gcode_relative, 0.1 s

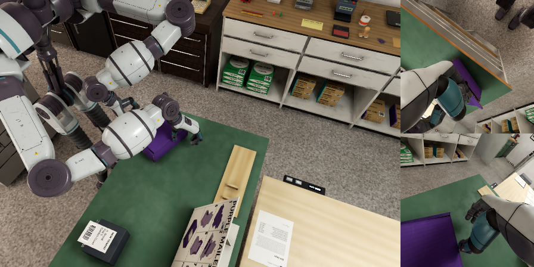R 620 -32 912, -20 -8 -98, 90 38 -22, 62, tips 21 16 153, 30 98 154, 5 98 155. L 400 1 978, 51 75 -41, -16 56 81, 0, tips 29 -54 100, 27 -57 152, 8 -54 93. Base. Camera 903 -651 1879, -19 56 -81, 94 35 3

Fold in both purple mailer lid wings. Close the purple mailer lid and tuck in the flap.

T1 G91 G1 X0.7 Y-0.2 Z4.1 A0.0 B0.0 C0.0 S63.2
